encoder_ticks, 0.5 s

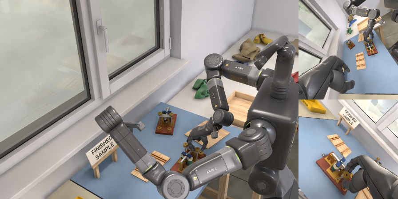R joints 93 10 -117 131 41 -86 121, 300 13 99, 0 0 -100, 99 17 0, 31, tips 15 24 124, 24 70 126, 6 68 125, -10 40 66, -21 39 59. L joints 68 53 -21 78 97 -114 -49, 448 378 345, 0 -1 -100, -26 97 -1, 17, tips 15 -24 124, 15 -69 126, 7 -43 74, -10 -40 66, -21 -40 59. Torso joints 369. Base. Camera -118 1156 1167, 43 -72 -54, -87 -49 -4
3111,2164,721,3544,2511,1066,3428,31,15,24,124,24,70,126,6,68,125,-10,40,66,-21,39,59,2819,2646,1811,2930,3149,749,1487,17,15,-24,124,15,-69,126,7,-43,74,-10,-40,66,-21,-40,59,369,0,0,2048

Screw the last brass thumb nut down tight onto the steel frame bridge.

3275,2277,543,3492,2464,1750,2829,32,15,24,124,24,70,126,7,72,126,-10,40,66,-22,40,59,2821,2647,1810,2926,3148,747,1485,17,15,-24,124,15,-68,126,6,-43,73,-10,-40,65,-21,-40,59,368,0,0,2048
